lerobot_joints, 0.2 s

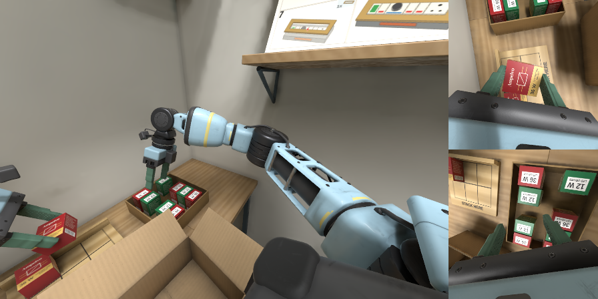R joints 122 39 -81 72 103 -88 5, 624 -228 153, 6 31 -95, 51 -83 -24, 71. L joints 122 16 -85 57 -64 76 -65, 636 21 151, -4 -55 -83, -97 22 -10, 62. Torso joints 385. Base. Camera 182 -69 469, 59 -68 -44, -75 -66 0
{"right_j1.pos": 122.4, "right_j2.pos": 38.6, "right_j3.pos": -81.2, "right_j4.pos": 72.3, "right_j5.pos": 102.6, "right_j6.pos": -88.3, "right_j7.pos": 4.9, "right_grip.pos": 65, "left_j1.pos": 122.0, "left_j2.pos": 16.0, "left_j3.pos": -84.9, "left_j4.pos": 57.4, "left_j5.pos": -63.9, "left_j6.pos": 76.4, "left_j7.pos": -64.6, "left_grip.pos": 56, "t1.pos": 385.1, "forward.pos": 0.0, "left.pos": 0.0, "turn_left.pos": 0.0}

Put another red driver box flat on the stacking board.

{"right_j1.pos": 122.9, "right_j2.pos": 39.3, "right_j3.pos": -83.7, "right_j4.pos": 72.5, "right_j5.pos": 97.8, "right_j6.pos": -88.8, "right_j7.pos": 11.1, "right_grip.pos": 65, "left_j1.pos": 123.1, "left_j2.pos": 13.7, "left_j3.pos": -88.2, "left_j4.pos": 55.0, "left_j5.pos": -66.5, "left_j6.pos": 76.2, "left_j7.pos": -57.2, "left_grip.pos": 49, "t1.pos": 385.1, "forward.pos": -0.2, "left.pos": 0.2, "turn_left.pos": 0.0}
